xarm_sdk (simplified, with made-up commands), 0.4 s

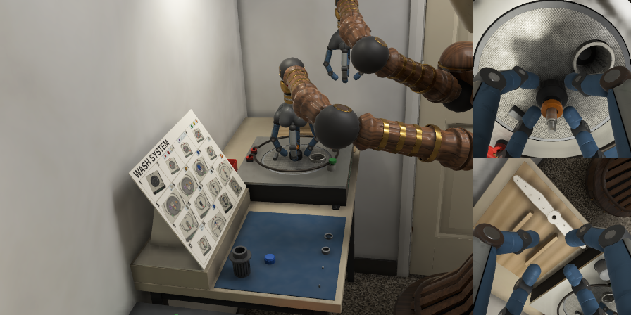R 462 -402 1107, 0 0 -100, 9 100 0, 55, tips 0 -37 179, 37 0 179, 0 38 179, -37 0 179. L 637 -45 957, 0 0 -100, -100 2 0, 53, tips 0 37 179, 37 0 179, 0 -37 178, -37 0 179. Camera 507 1494 1679, 19 -88 -43, -98 -17 -10
right.set_servo_cartesian([462.3, -401.5, 1107.1, 179.8, 0.2, 174.7])
right.set_gripper_position(238)
right.move_thumb(0.0, -36.9, 178.7)
right.move_index(37.3, 0.2, 178.8)
right.move_middle(0.3, 37.6, 178.5)
right.move_ring(-37.2, -0.1, 178.8)
left.set_servo_cartesian([637.2, -45.4, 957.0, -179.9, 0.1, -90.9])
left.set_gripper_position(233)
left.move_thumb(0.0, 36.6, 178.7)
left.move_index(36.8, 0.2, 178.6)
left.move_middle(0.4, -36.5, 178.4)
left.move_ring(-36.7, -0.3, 178.7)

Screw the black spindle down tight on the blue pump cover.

right.set_servo_cartesian([462.5, -401.5, 1107.2, 179.9, 0.2, 174.7])
right.set_gripper_position(239)
right.move_index(38.4, 0.2, 178.6)
right.move_ring(-37.3, -0.1, 178.9)
left.set_servo_cartesian([637.5, -45.9, 957.2, -180.0, 0.1, -92.7])
left.set_gripper_position(189)
left.move_thumb(0.0, 30.5, 178.8)
left.move_index(32.8, 0.2, 178.6)
left.move_middle(0.4, -32.5, 178.4)
left.move_ring(-31.7, -0.3, 178.7)
